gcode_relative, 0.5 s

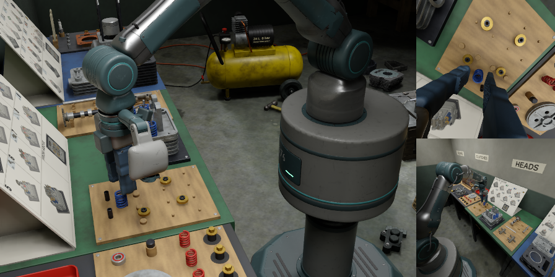R 626 248 56, 0 0 -100, -35 94 0, 32. Base. Camera 668 1071 635, -22 -83 -51, -96 27 -4

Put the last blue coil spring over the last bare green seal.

G91 G1 X-0.5 Y-0.9 Z-2.6
